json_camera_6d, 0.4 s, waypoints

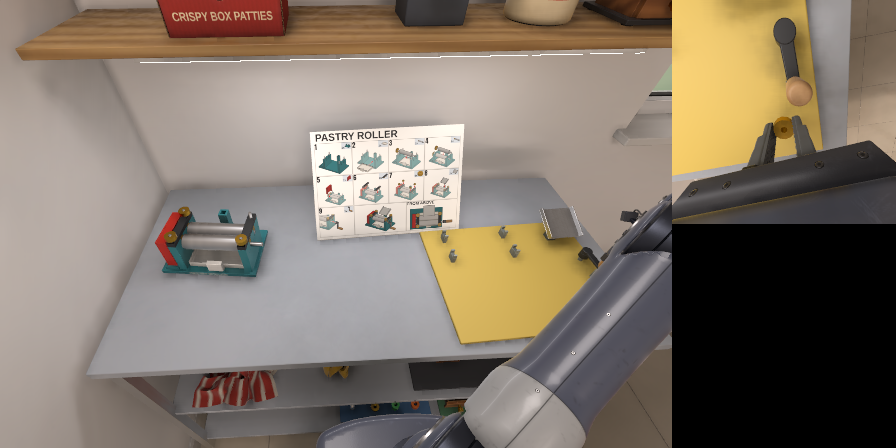R 649 137 777, 0 69 72, 98 -13 12, 25. Base. Head -3 46. Camera 718, 0 -69 -72
{"arm": {"position": [0.649, 0.137, 0.777], "rotation": [-0.174, -0.712, 0.680, 0.985, -0.128, 0.119], "gripper": 0.025}, "base": [0.000, 0.000, 0.000], "head": [-0.047, 0.803]}

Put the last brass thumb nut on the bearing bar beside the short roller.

{"arm": {"position": [0.507, 0.088, 0.764], "rotation": [-0.425, -0.656, 0.624, 0.905, -0.308, 0.293], "gripper": 0.000}, "base": [0.000, 0.000, 0.000], "head": [-0.048, 0.803]}
